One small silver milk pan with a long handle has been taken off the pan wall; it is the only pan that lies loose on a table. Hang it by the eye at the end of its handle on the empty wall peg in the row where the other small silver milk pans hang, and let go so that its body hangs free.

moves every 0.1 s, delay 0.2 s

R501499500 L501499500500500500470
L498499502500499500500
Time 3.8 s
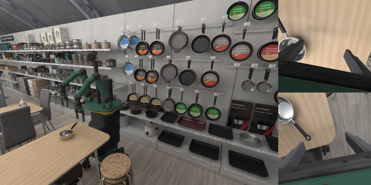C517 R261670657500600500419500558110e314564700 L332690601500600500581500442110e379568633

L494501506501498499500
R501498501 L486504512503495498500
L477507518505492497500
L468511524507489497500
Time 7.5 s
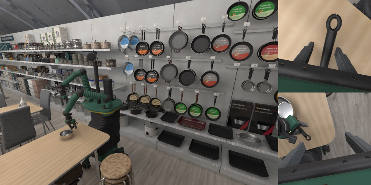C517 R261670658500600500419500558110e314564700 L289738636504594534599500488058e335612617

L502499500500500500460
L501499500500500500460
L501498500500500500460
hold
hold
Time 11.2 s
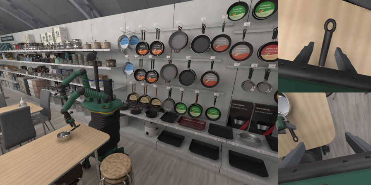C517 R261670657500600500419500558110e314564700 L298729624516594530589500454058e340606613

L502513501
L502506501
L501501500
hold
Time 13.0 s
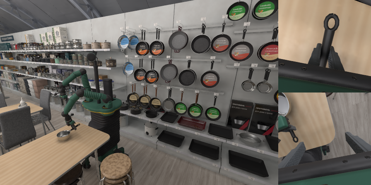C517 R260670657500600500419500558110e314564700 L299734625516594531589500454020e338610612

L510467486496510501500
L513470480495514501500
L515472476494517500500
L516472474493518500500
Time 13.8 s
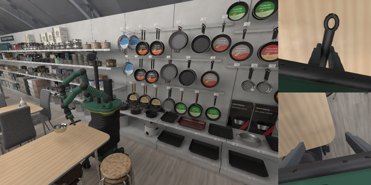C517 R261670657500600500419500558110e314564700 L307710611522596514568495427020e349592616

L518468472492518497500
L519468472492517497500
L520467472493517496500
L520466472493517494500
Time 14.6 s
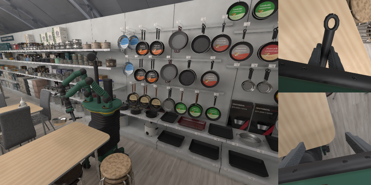C517 R261670657500600500419500558110e314564700 L322684587532593482521474406020e362578623

L522460472492515491500
L522459473493514490500
L523459474493513489500
L523458474492512489500
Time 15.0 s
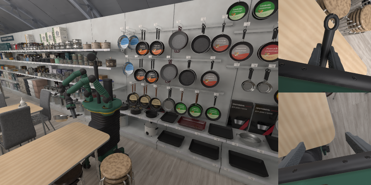C517 R261670657500600500419500558110e314564700 L331669575537586464495463407020e369573627

L524456474492511488500
L524455475492511487500
L525454476492510486500
L525453478493509486500
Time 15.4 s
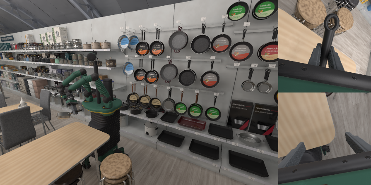C517 R261670657500600500419500558110e314564700 L340651563543574449471458414020e375569631

L525452479493508486500
L525451480493508485500
L526451482493506484500
L526451483493505484500
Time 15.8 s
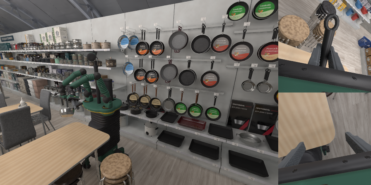C517 R261670657500600500419500558110e314564700 L351632553549558436450458424020e381567634

L526450485493504484500
L527450486494503483500
L527449488494502483500
L526449490494500483500
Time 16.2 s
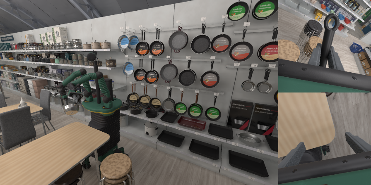C517 R261670657500600500419500558110e314564700 L361612545556539427435466432020e386565637

L526449492494499482500
L526448493494498482500
L526449495494497483500
L526450497495496483500
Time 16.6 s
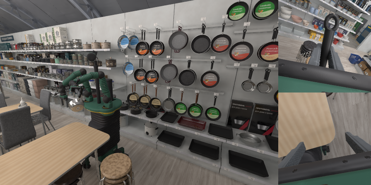C517 R261670657500600500419500558110e314564700 L372591540563516424427480435020e390565639

L523454498496496484500
L520459499496496486500
L515469500496497490500
L510480501497498494500
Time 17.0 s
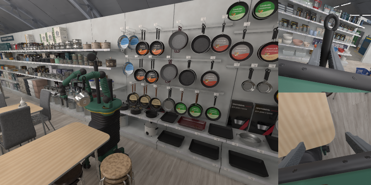C517 R261670657500600500419500558110e314564700 L382570538568495427427495432020e393564641

L505489501499499497500
hold
hold
hold
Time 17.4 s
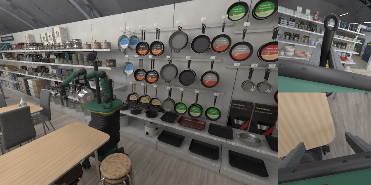C517 R261670657500600500419500558110e314564700 L387562537570484430429500430020e394564641

hold
hold
L500498503
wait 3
B500500501
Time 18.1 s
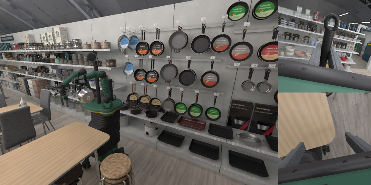C517 R261670657500600500419500558110e314564700 L387561538570485430429500430020e394564641

B499502505
B497505513
B495507521
B493509528
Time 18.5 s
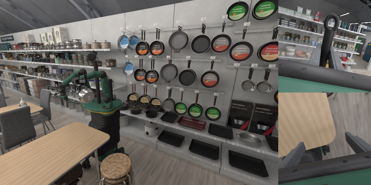C517 R261670656500600500418500557110e314564700 L388561538570484431430500429020e395564641

B492512535
B490515541
B489517548
B487518555
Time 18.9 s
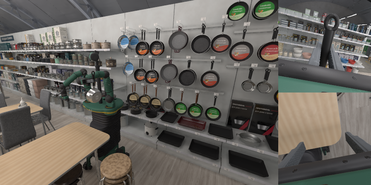C517 R270670646500600500413500549110e319564695 L408561541577484438437500422020e403564643

B485520560
B484522565
B483523570
B482525573
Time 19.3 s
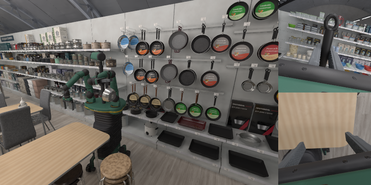C517 R289670630500600500406500534110e328564687 L443561549586484452451500413020e420564650

B481526576
B480526579
B480527582
B480528583
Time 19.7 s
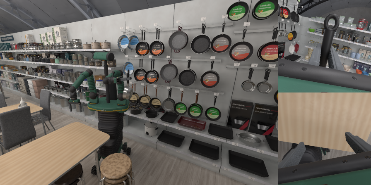C517 R318670614500600500401500512110e343564679 L486562570595484472472500404020e441564663

B479528583
B479527582
B480527581
B480526580
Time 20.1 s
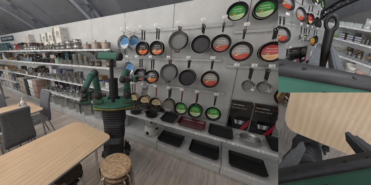C517 R354670605500600501401500486110e361564674 L528562605599484497497500400020e460564683

B481526578
B482525575
B483524571
B483522566
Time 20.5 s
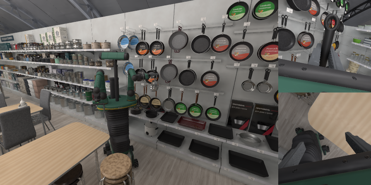C517 R389670605500600500407500463110e379564673 L558562647597484521521500402020e473564706

B485521561
B487519556
B488517550
B489515544
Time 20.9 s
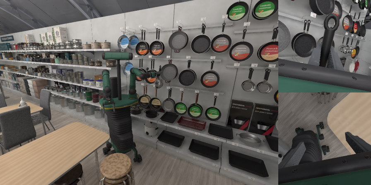C517 R417670612500600500416500445110e394564676 L574562686591485539540500408020e479564727

B491513538
B493510530
B495508523
B497505515
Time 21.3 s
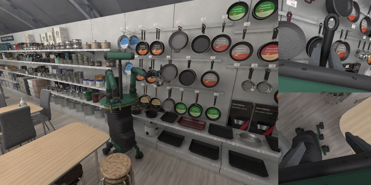C517 R434670618500600500424500435110e404564680 L580562712585485551551500414020e481564742

B498502508
hold
hold
hold
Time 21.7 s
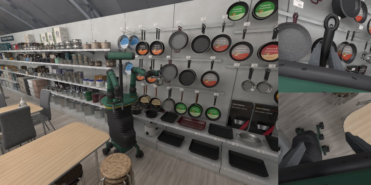C517 R439670621500600500427500432110e407564681 L582562720583485554555500416020e481564748

hold
hold
hold
B502500501
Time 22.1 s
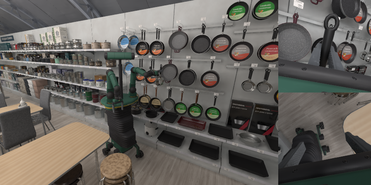C517 R438670620500600500427500432110e407564681 L581561719583485554555500416020e481564748

B506500502
B511500503
B515500503
B520501504
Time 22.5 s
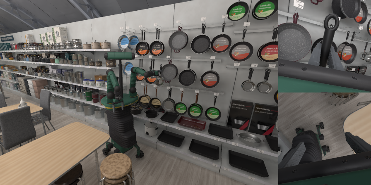C517 R440670619500600500427500432110e408564680 L582561719583484554555500416020e482564747

B524501506
B527501507
B531501508
B536501509
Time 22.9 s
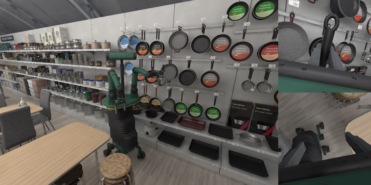C517 R448670613500600500428500431110e415564674 L589561715582485556556500417020e488564742

B540501510
B543501510
B546501511
B549502512
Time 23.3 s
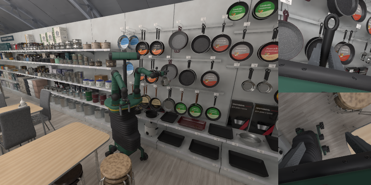C517 R463670602500600500430500429110e427564663 L601561708580485558559500419020e498564732

B553502513
B556502514
B558502515
B561502515
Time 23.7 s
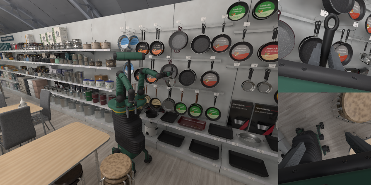C517 R483670588500600500433500426110e445564648 L617561699578484561562500421020e513564720

B564502516
B566503516
B568503517
B570502517
